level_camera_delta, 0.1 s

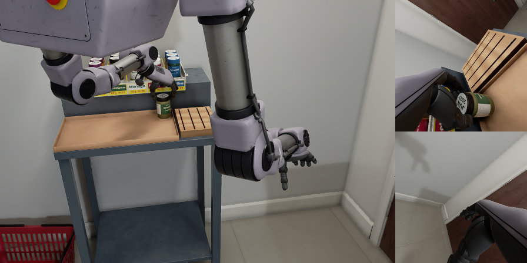R 284 624 924, 27 96 5, 55 -20 81, 96, tips 15 -12 123, 26 105 124, 5 106 125, -16 106 122, -40 102 103. L -141 495 1275, -11 90 41, -97 0 -25, 45, tips 15 -15 125, 23 -76 126, 5 -75 126, -11 -40 66, -27 -38 59. Base. Camera 1365, -1 45 89, 100 2 0

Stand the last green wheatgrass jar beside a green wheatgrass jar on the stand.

R500500500 L500495500500500500483t502478495i500509498m500510496r500500498l500500498 B500500500
